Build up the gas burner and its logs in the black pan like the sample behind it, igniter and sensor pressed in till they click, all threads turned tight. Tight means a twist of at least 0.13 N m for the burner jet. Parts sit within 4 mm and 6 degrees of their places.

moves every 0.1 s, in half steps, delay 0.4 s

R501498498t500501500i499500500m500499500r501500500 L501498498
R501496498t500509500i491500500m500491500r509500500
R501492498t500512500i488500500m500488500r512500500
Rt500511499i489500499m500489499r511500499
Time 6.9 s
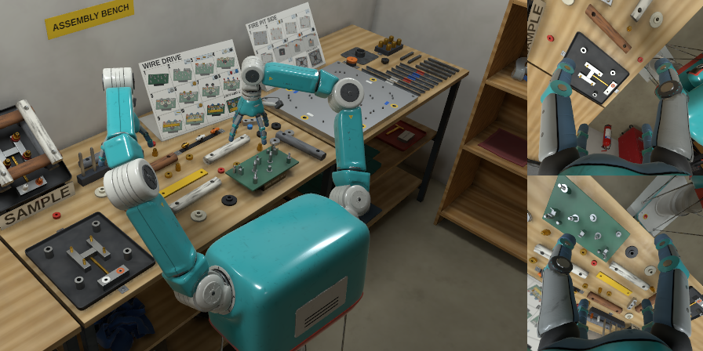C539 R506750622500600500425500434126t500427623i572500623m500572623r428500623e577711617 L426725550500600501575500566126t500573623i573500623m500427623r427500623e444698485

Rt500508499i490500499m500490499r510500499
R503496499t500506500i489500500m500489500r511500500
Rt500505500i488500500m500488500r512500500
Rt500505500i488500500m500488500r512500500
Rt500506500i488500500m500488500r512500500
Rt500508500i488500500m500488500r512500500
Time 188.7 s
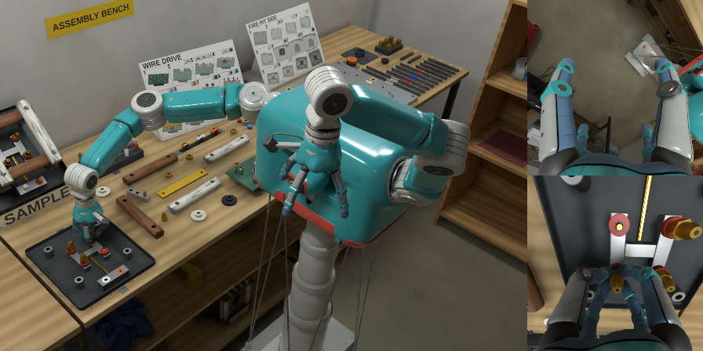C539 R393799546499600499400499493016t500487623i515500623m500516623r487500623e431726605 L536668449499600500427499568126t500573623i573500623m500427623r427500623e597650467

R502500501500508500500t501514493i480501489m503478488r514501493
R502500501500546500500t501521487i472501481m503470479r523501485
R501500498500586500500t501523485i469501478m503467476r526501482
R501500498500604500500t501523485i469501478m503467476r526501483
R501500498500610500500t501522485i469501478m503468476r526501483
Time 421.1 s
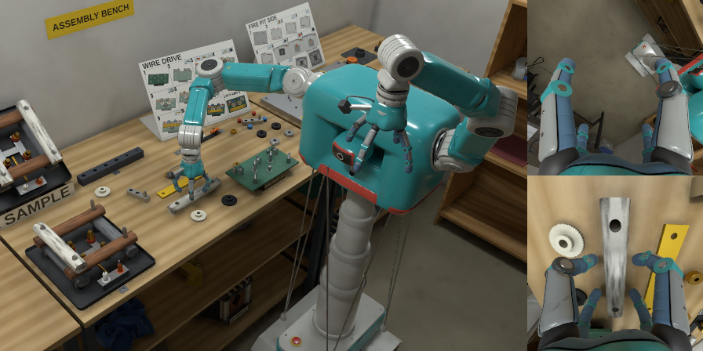C539 R462801604500600500493500600065t500461623i539500623m500540623r461500623e473731674 L572668485499600500426499567126t500573623i573500623m500427623r427500623e633651503

R500500500
hold
hold
Rt500504500i496500500m500496500r504500500
Rt500505500m500495500
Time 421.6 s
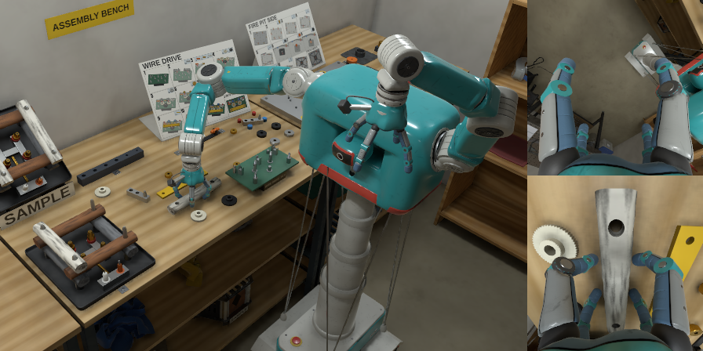C539 R462807604500600500493500600065t500461623i539500623m500540623r461500623e473735673 L572668485499600500426499567126t500573623i573500623m500427623r427500623e633651503

Ri495500500m500495500r505500500
Rt500505500i496500500m500495500r504500500
Rt500505500i496500500m500495500r504500500
Rt500505500i501500500m500501500r504500500
Rt500499500i501500500m500501500r504500500
Rt500504499i494500499m500493499r505500499
R501498503t500513495i480500494m500479493r517500494
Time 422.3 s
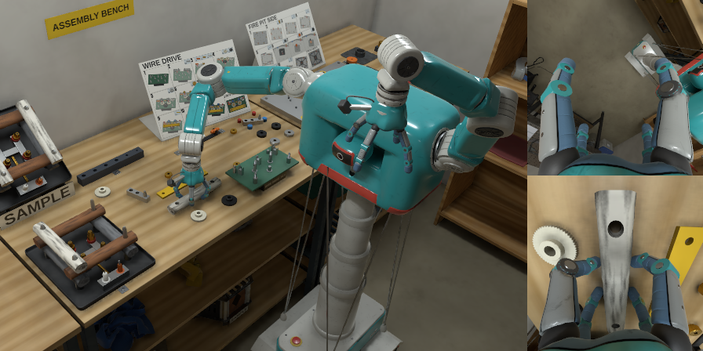C539 R462807604500600500493500600054t500467623i535500623m500535623r466500623e473735673 L572668485499600500426500567126t500573623i573500623m500427623r427500623e633651503

Rt500522491i469500487m500468486r527500488
R502494501t500523490i468500486m500467485r530500486
R502478501
R500456500
R500434500
R497416497500494500500
R486412483500474500500
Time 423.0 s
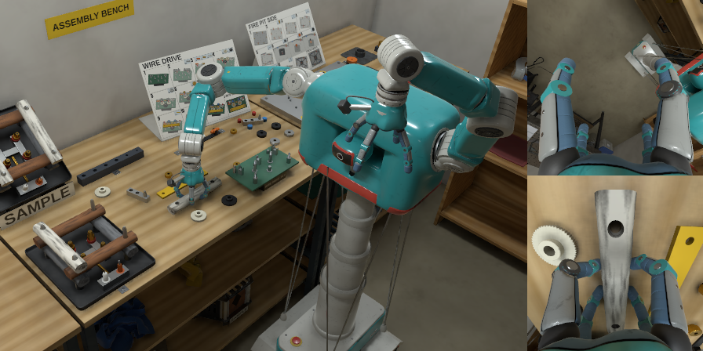C539 R462807604500600500493500600048t500470622i531500622m500531622r470500622e473735673 L572668485499600500426500567126t500573623i573500623m500427623r427500623e633651503

R473416466500452500500
R462432453500434500500
R456446446500422500500
R455456443500418500500
R453460442500416500500
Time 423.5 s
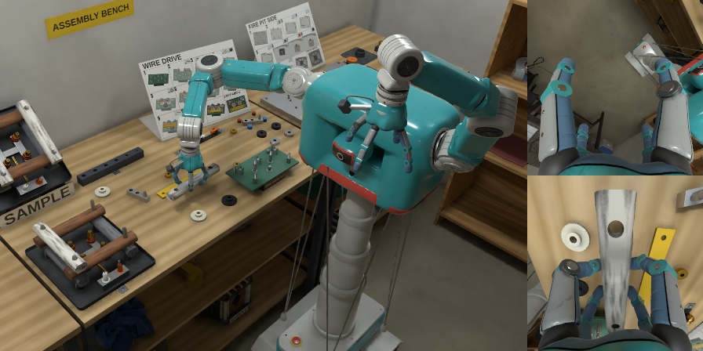C539 R460790603500600500484500599048t500470622i531500622m500531622r470500622e472726674 L572668485499600500426500567126t500573623i573500623m500427623r427500623e633651503

R454462445500418500500
R456462446500418500500
R459464449500422500500
R465468456499432502500
R473474466499450502500
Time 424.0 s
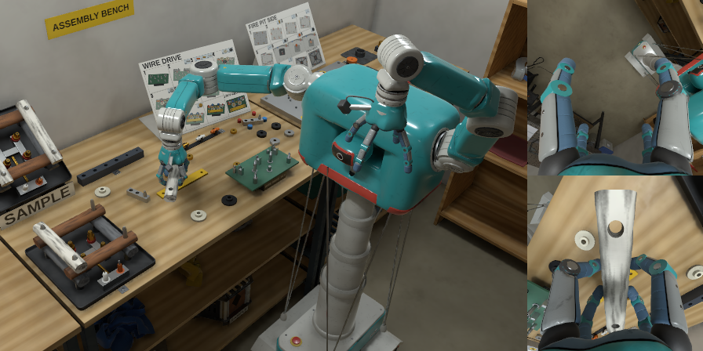C539 R448776588500600500423500563048t500470622i531500622m500531622r470500622e467725658 L572668485499600500426500567126t500573623i573500623m500427623r427500623e633651503

R483482479500466500500
R492488492500482500500
R498492499
R502496501499500502500
hold
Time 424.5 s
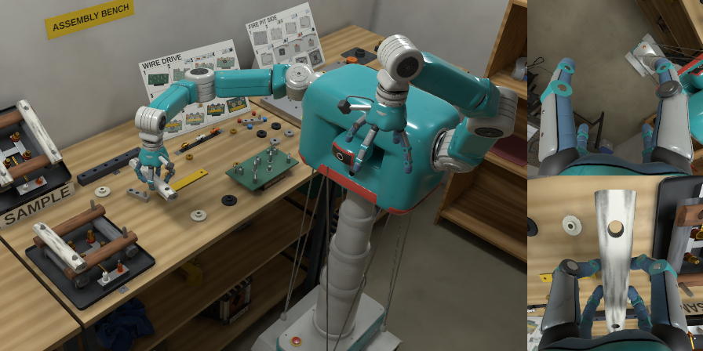C539 R437768575500600500400500503048t500470622i531500622m500531622r470500622e466722642 L572668485499600500426500567126t500573623i573500623m500427623r427500623e633651503

B501500500
B508500500
B522500499
B537500499
B547500498
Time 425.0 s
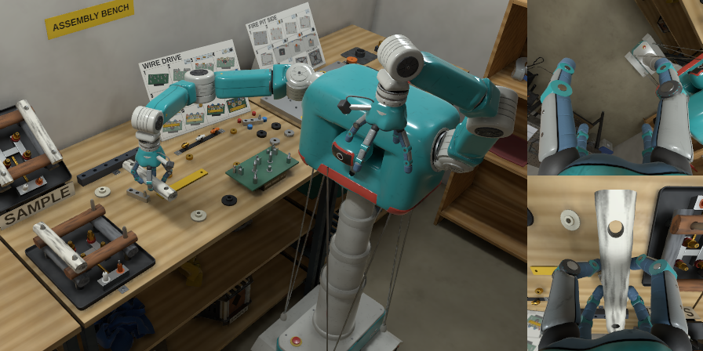C539 R436767573500600499400500495048t500470622i531500622m500531622r470500622e466722640 L572668485499600500426499567126t500573623i573500623m500427623r427500623e633651503

B552500498
B553500497
B548500497
B540499498
B527499499
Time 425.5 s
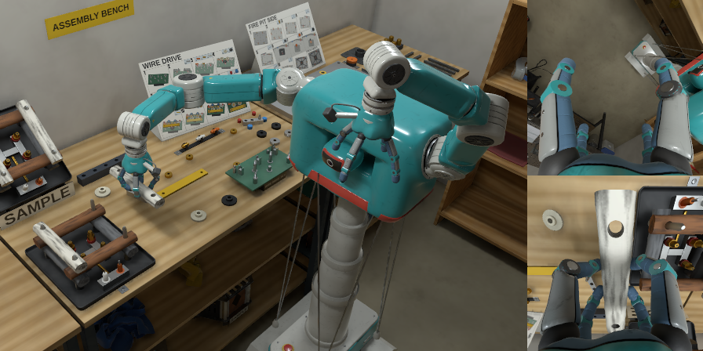C539 R426767562500600499400500496048t500470622i531500622m500531622r470500622e456722629 L561668474499600500426500567126t500573623i573500623m500427623r427500623e623651492

hold
hold
hold
hold
hold
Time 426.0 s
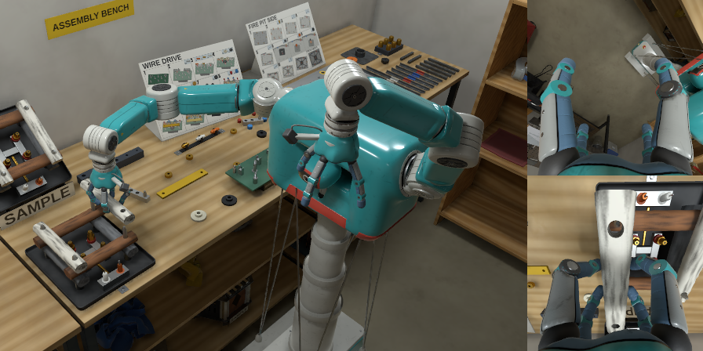C539 R409768547500600500400500497048t500470622i531500622m500531622r470500622e441722613 L544669456499600500427500568126t500573623i573500623m500427623r427500623e606650474

hold
hold
hold
hold
hold
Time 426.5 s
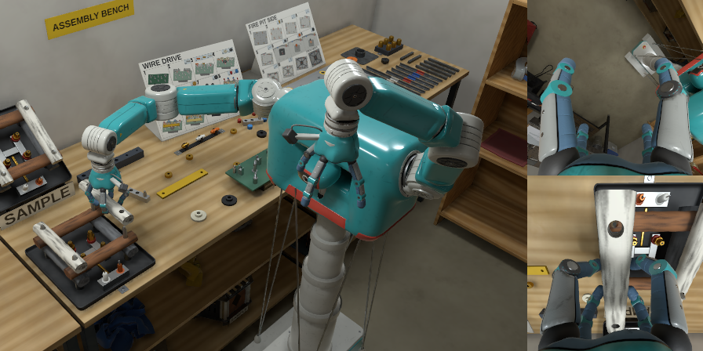C539 R409767546500600499400500497048t500470622i531500622m500531622r470500622e440722612 L544668456499600500427500568126t500573623i573500623m500427623r427500623e606651474

R500510500 B500500500
R503522503
R502526505502500501500
R501524503 L503496503
R502520501m501469486r529500486
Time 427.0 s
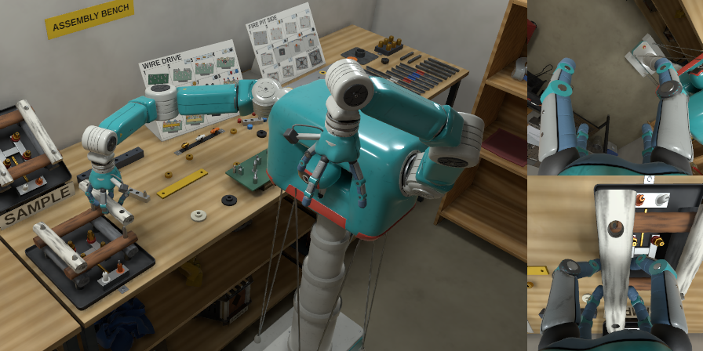C539 R410767546500600499400500496048t500470622i531500622m500531622r470500622e440722612 L545668457499600500427500568126t500573623i573500623m500427623r427500623e606651474

R502516501
R502512501
R502510501
R502504501
Rm501469486
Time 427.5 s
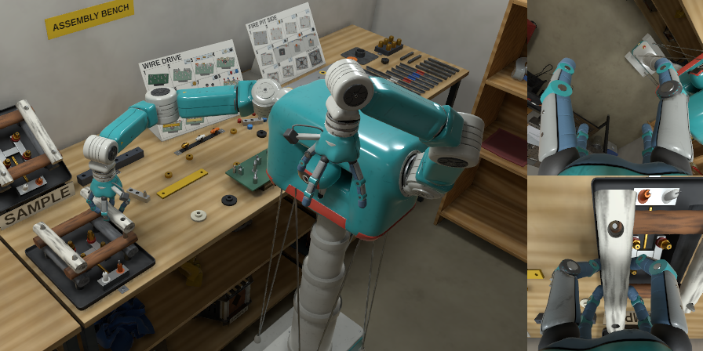C539 R410775546500600500400500496048t500470622i531500622m500531622r470500622e440725612 L545668457499600500427500568126t500573623i573500623m500427623r427500623e607651474

Rm501469486
Rm501469486
R501498503m501469486
R501508503m501469486
R502518501m501469486
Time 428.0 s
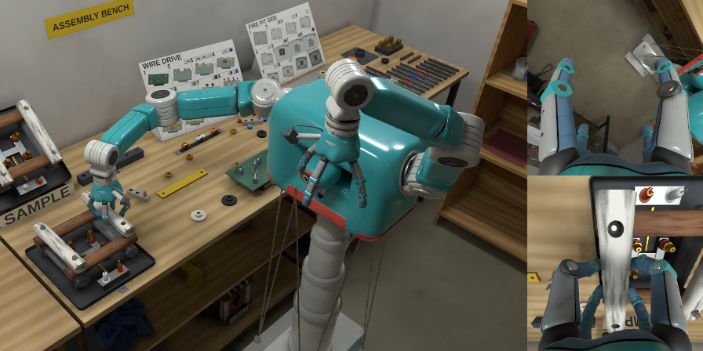C539 R410778546500600500400500496048t500470622i531500622m500531622r470500622e441727612 L545668457499600500427500568126t500573623i573500623m500427623r427500623e607651474

R502520501m501469486
R502514501m501469486
R504510502m501469486
R504508502m501469486
R502504501m501469486
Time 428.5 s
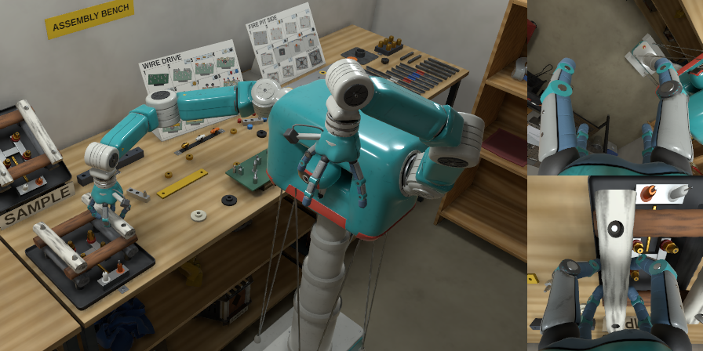C539 R410781546500600500400500496048t500470622i531500622m500531622r470500622e441728612 L545668457499600500427500568126t500573623i573500623m500427623r427500623e607651474

Rm502469486
Rm502469486
Rm502469486
Rt500516494i476500491m501476491r523500491
Rt500506499i491500498m500491498r508500498
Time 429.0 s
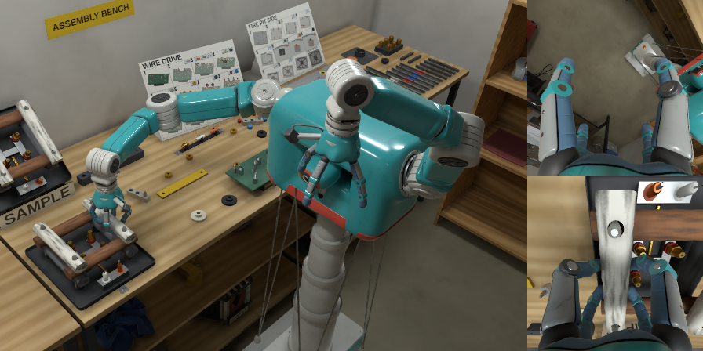C539 R410784546500600500400500496048t500470622i531500622m500531622r470500622e441730612 L545668457499600500427499568126t500573623i573500623m500427623r427500623e607650474

Rt500499500i501500500m500501500r499500500
R501500503t500498500i502500500m500502500r498500500
Rt500497500i503500500m500503500r497500500
Rt500496500i503500500m500503500r497500500
Rt500493500i506500500m500506500r493500500
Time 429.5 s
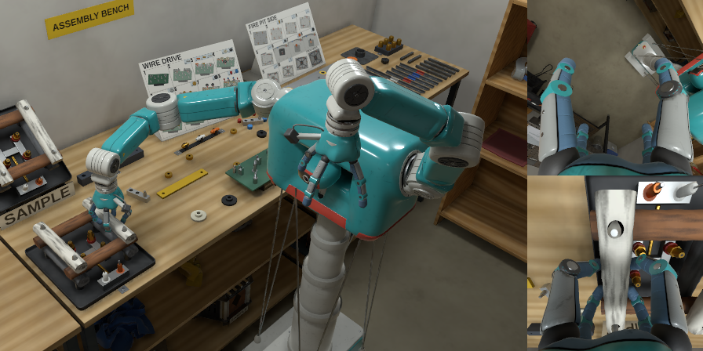C539 R410784546499600500400499496049t500470623i532500622m500532623r470500622e441730612 L545668457499600500427499568126t500573623i573500623m500427623r427500623e607651474

Rt500494500i506500500m500506500r493500500
Ri503500500m500503500r495500500
hold
R500494500
R500480500
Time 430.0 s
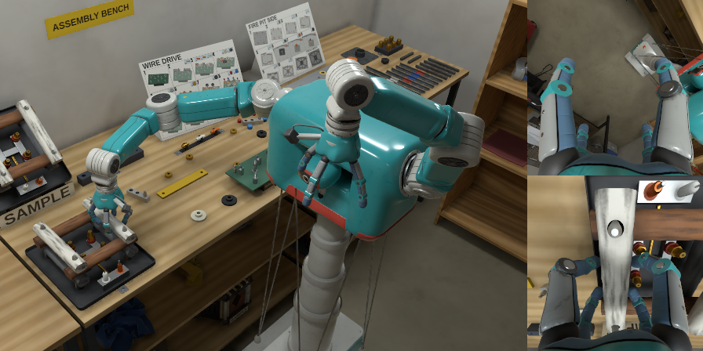C539 R410785546500600500400500496059t500464623i537500623m500537623r465500623e441730612 L545668457499600500427499568126t500573623i573500623m500427623r427500623e607651474

R502464501
R502444501
R502430501
R506416496
R514412489
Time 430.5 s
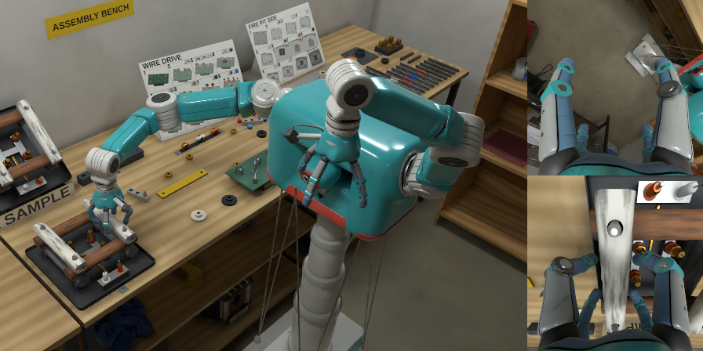C539 R410783546500600500400500496066t500460623i540500623m500540623r460500623e441729612 L545668457499600500427500568126t500573623i573500623m500427623r427500623e607651474

R528426475
R539450465
R538472469
R528486477
R514494489
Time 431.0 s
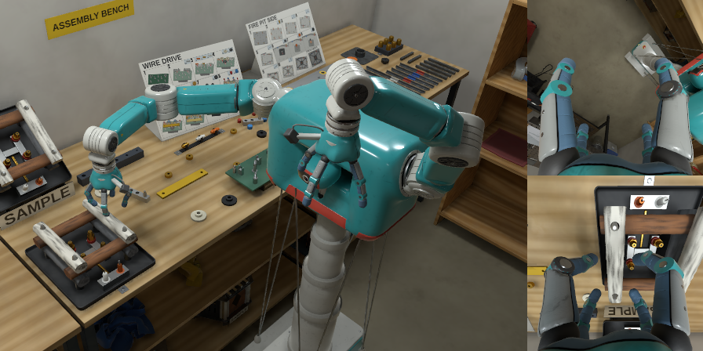C539 R411764545499600500400499496066t500460623i540500623m500540623r460500623e440720611 L545668457499600500427500568126t500573623i573500623m500427623r427500623e607650474

R506498496
hold
R501498503
hold
hold
